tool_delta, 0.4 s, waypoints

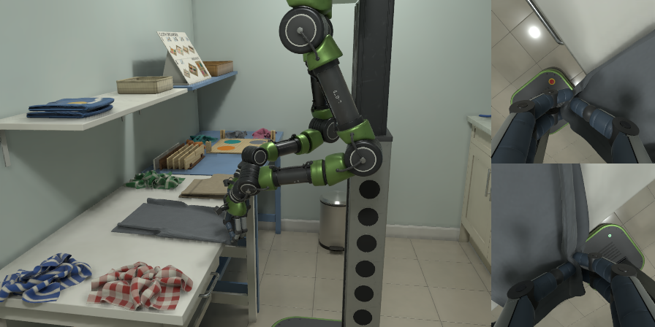R -50 622 1450, -9 100 2, 72 5 69, 0, tips 0 -5 141, 12 8 145, -12 9 145. L -59 630 1309, -9 100 2, -60 -7 80, 0, tips 0 5 141, 12 -9 145, -12 -6 144. Base. Camera 1451, -1 28 96, 100 3 0

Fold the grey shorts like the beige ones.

R483474501500500499500t500514492i500485493m500485493 L523480500500500500500t500485492i500517492m500512494 B498475498
